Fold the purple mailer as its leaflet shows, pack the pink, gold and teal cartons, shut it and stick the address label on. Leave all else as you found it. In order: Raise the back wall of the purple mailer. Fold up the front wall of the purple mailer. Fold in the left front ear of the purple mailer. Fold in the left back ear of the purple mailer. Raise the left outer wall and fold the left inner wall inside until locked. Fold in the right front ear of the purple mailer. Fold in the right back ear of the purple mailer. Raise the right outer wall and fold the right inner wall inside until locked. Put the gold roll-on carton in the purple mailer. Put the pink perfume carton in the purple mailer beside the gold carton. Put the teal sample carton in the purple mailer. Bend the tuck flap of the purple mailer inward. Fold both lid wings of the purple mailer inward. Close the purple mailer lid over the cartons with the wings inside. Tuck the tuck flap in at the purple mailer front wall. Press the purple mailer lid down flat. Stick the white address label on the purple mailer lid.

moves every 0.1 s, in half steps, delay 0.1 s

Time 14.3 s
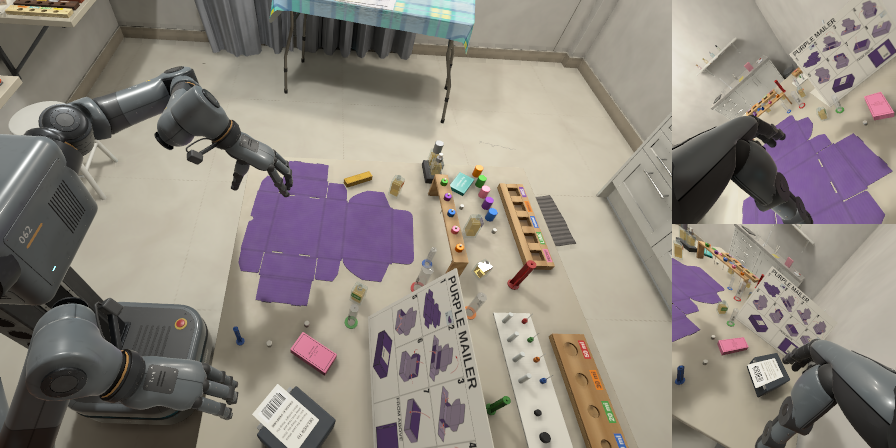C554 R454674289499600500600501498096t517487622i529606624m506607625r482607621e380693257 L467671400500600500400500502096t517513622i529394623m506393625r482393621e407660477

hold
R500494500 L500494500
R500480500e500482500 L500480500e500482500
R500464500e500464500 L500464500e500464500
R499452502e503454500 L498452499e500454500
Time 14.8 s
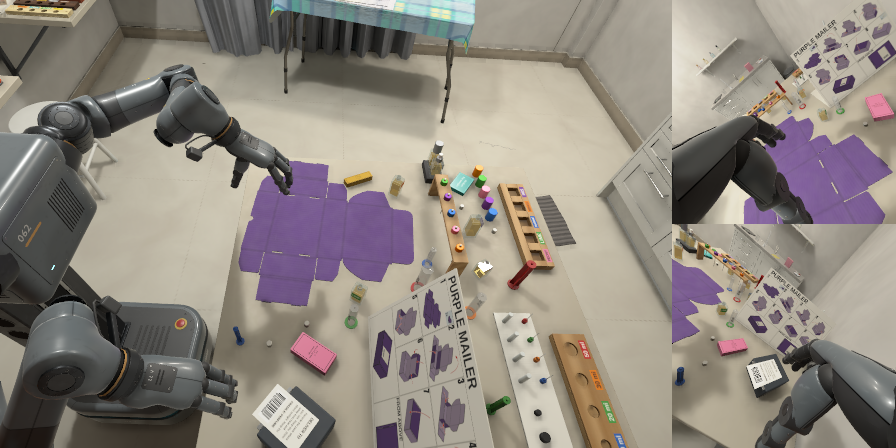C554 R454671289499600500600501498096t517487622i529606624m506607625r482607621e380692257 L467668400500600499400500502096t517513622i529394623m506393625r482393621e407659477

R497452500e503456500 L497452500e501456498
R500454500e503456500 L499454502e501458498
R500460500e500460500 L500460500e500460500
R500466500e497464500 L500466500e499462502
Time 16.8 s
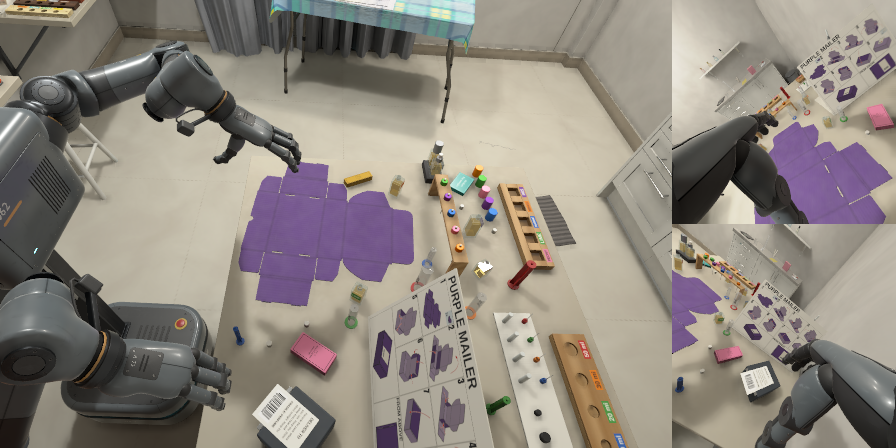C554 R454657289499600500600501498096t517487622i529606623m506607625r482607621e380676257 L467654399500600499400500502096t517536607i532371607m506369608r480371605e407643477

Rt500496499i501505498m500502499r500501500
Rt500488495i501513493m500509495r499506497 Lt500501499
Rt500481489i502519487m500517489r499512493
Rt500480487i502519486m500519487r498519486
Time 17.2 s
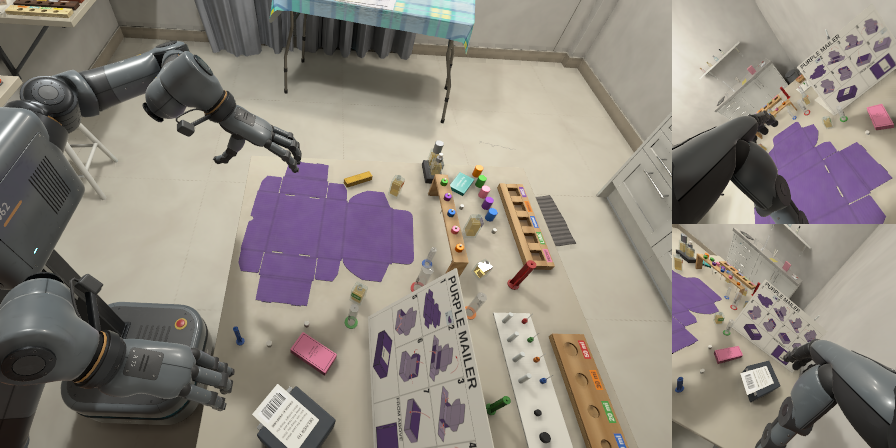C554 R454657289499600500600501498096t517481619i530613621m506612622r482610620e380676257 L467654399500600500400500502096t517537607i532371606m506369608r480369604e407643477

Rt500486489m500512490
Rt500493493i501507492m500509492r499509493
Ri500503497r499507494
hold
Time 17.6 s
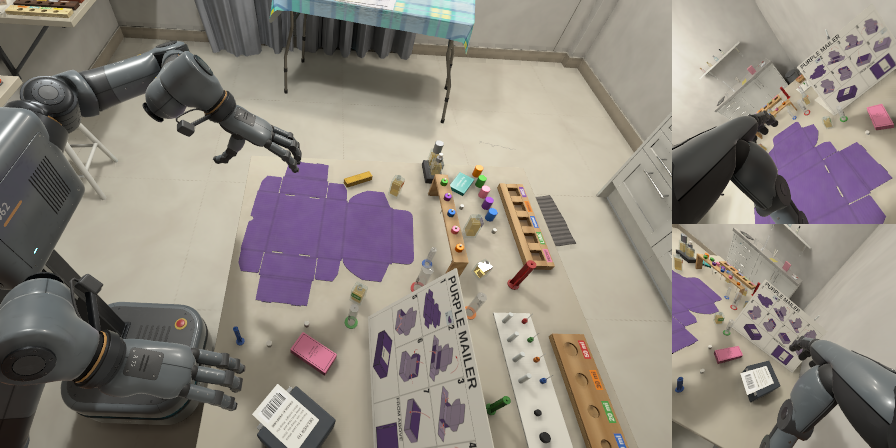C554 R454657289499600500600501498096t517463607i532629607m506629609r480627607e380676257 L467654399500600500400500502096t517537607i532371606m506369608r480369604e407643477

Rr500503497 B500500501
B498500506
B495500514
B491500525
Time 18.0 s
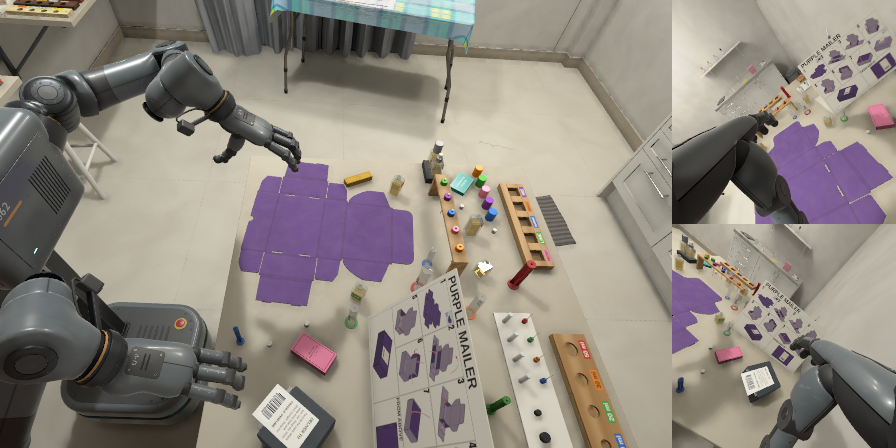C554 R454657290499600500600501499096t517463606i532630607m506631607r480631604e380676257 L467654401500600500400500502096t517537607i532371606m506369608r480369604e406643477

R498498503 L496498505 B487500535
B483499545
R498498503 B481499553
R498498503 B478499559
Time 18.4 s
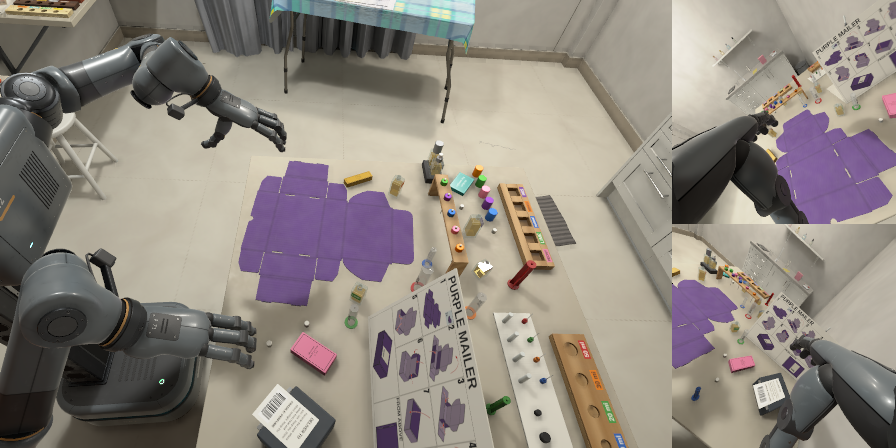C554 R456658301499600500600501508096t517463606i532630607m506631607r480631604e385676262 L458654413500600500400500492096t517537607i532371606m506369608r480369604e390643484

B476499564
L497498500 B474498570
R497498500 B472498576
R499498502 B470498579
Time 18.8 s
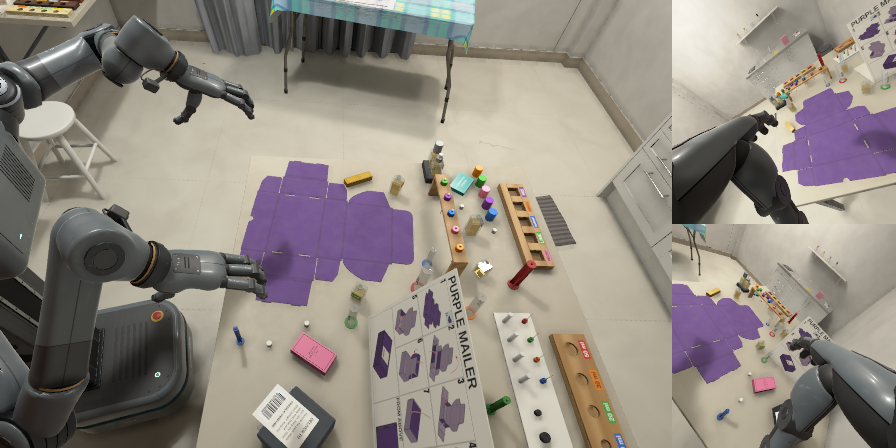C554 R457657326499600500596501527096t517463606i532630607m506631607r480631604e395676274 L438654436500600500404500474096t517537607i532371606m506369608r480369604e357643492

B470498580
B470497582
B469497582
R500500500 B469497580
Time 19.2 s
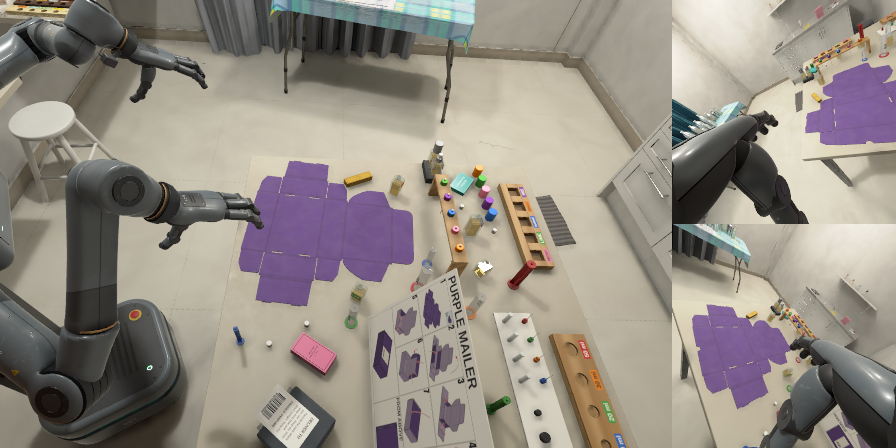C554 R450657361499600500586501552096t517463606i532630607m506631607r480631604e404676291 L402654461500600499414500448096t517537607i532371606m506369608r480369604e315643494

B471498576
B473498573
B474498569
B476498564
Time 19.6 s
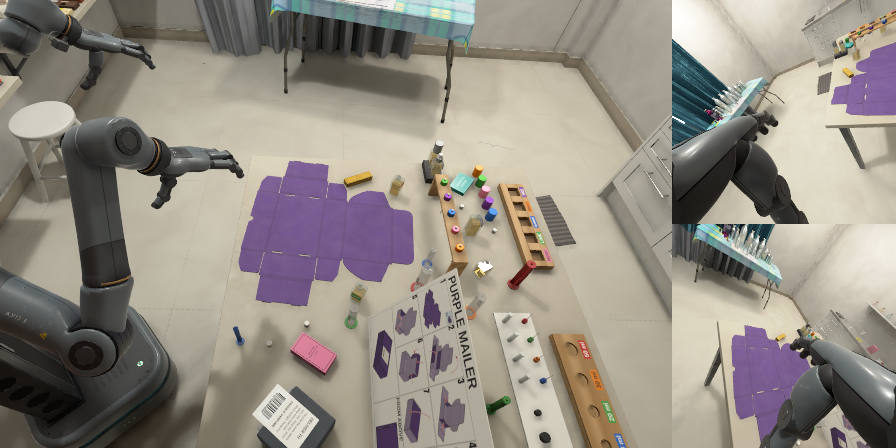C554 R439657384499600500573501568096t517463606i532630607m506631607r480631604e408676309 L371654472501600500427500432096t517537607i532371606m506369608r480369604e274643485

R501500498 B478498556
B481499548
B485499540
R504502498 L504500498 B488499532
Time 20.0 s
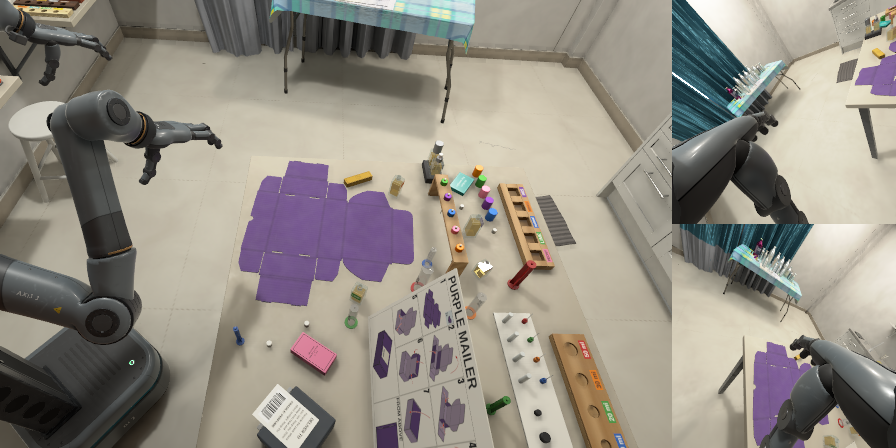C554 R424657403499600499559501581096t517463606i532630607m506631607r480631604e408676323 L340654477501600500441500419096t517537607i532371606m506369608r480369604e245643472

B491499524
L504502501 B495499514
R501500498 B500499506
L504500501 B507499505
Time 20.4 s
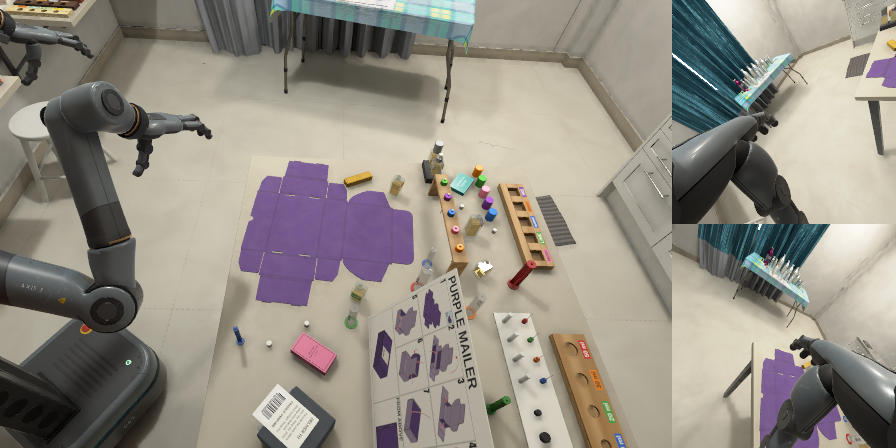C554 R419657408499600499554501584096t517463606i532630607m506631607r480631604e407676328 L331654477501600500446500416096t517537607i532371606m506369608r480369604e234643466

R503502500 B516499511
B526500519
R501502508 B536500528
R500502510 L498504509 B545501534
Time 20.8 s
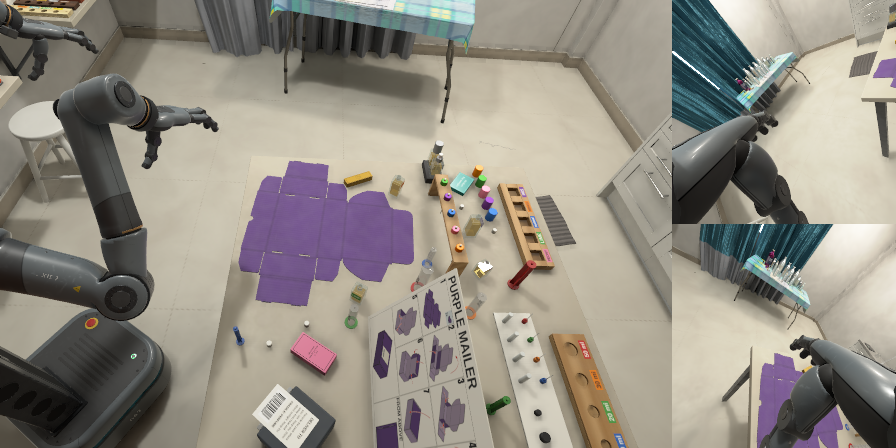C554 R422657417499600500552500585096t517463606i532630607m506631607r480631604e411676335 L333654484500600500448500415096t517537607i532371606m506369608r480369604e236643470

B552502537
B558502541
B563503541
B566503543
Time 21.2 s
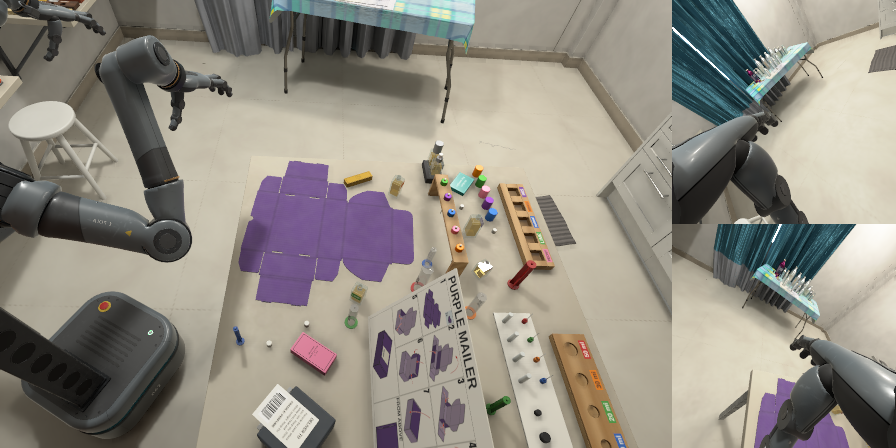C554 R426657451499600500543501590096t517463606i532630607m506631607r480631604e423676366 L330654509500600500457500410096t517537607i532371606m506369608r480369604e235643484

R499500504 B567503544
B567503542
B565504541
B561503539
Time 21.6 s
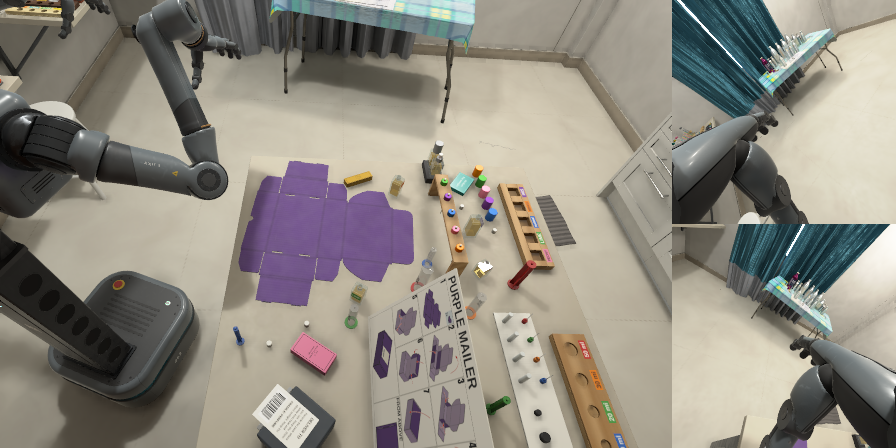C554 R426657494499600499532501595096t517463606i532630607m506631607r480631604e433676408 L324654539500600500468500405096t517537607i532371606m506369608r480369604e233643501

B557503534
B551503528
R499498494 B543502525
B534502518
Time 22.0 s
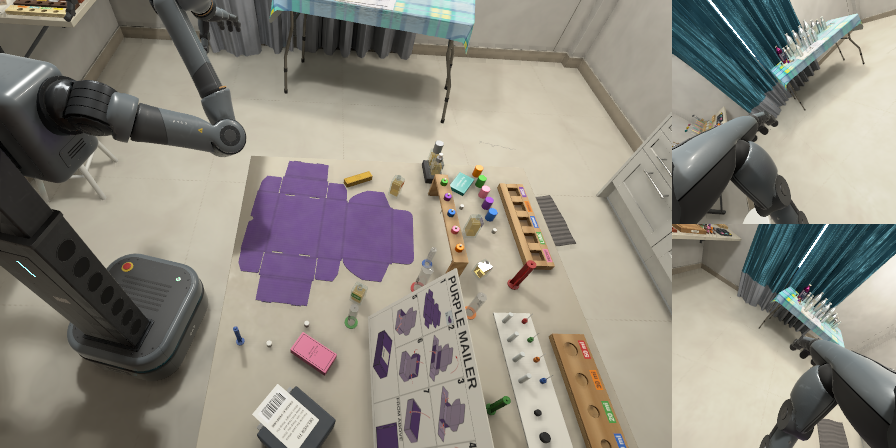C554 R421658529499600499521501598096t517463606i532630607m506631607r480631604e438676446 L315654563500600500479500402096t517537607i532371606m506369608r480369604e229643516

R500498493 L500496493 B525501512
B515501507
B505501500
B500501495
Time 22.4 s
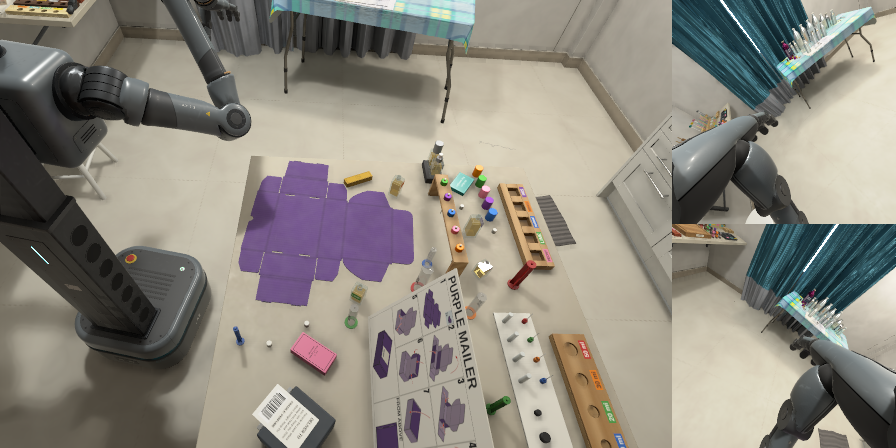C554 R420658542500600499518501598096t517463606i532630607m506631607r480631604e439676462 L313654572501600500482500402096t517537607i532371606m506369608r480369604e227643524

B499501488
R500498497 B500501480
B500501472
R503502500 L503502502 B500501465
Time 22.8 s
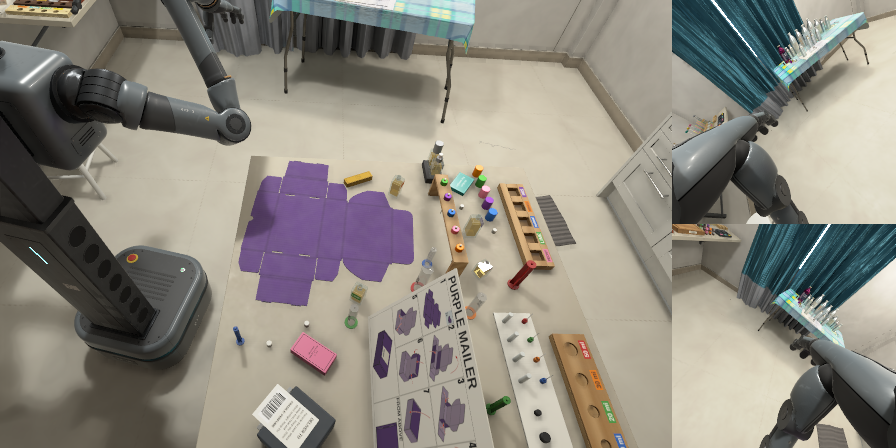C554 R424657536500600499522501597096t517463606i532630607m506631607r480631604e440676458 L318654571501600500478500403096t517537607i532371606m506369608r480369604e230643527

B500501458
L502498497 B500501451
R501498498 B500501445
B500501439
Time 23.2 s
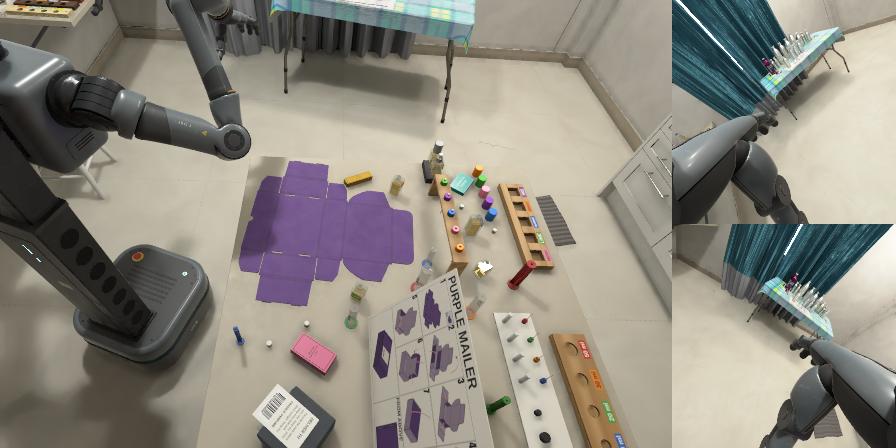C554 R435657523499600499533501594096t517463606i532630607m506631607r480631604e442676443 L334654570501600500467500406096t517537607i532371606m506369608r480369604e242643537

B500501434
R501500498 L503500500 B500501430
B501501426
B501501422
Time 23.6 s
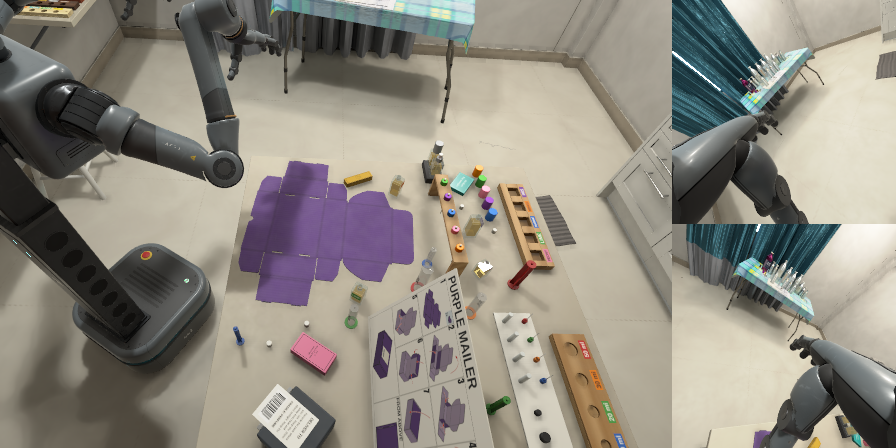C554 R451657499499600499551501586096t517463606i532630607m506631607r480631604e442676419 L361654565500600500449500414096t517537607i532371606m506369608r480369604e264643549

B500501418
B500501416
B501501416
B501501415
